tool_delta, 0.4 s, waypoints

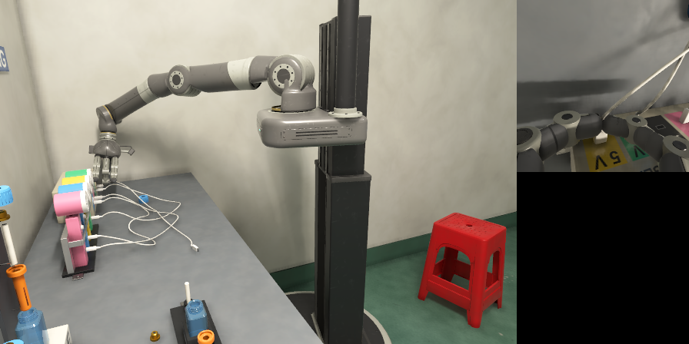R -611 416 1321, -4 93 -38, 38 -33 -86, 0, tips 0 -13 158, 30 127 155, 0 8 161, -30 127 155. Base. Camera 462, -1 28 96, 100 4 0

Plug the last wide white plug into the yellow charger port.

R503499500500501501501t500507496i500500500m500487492r500500500
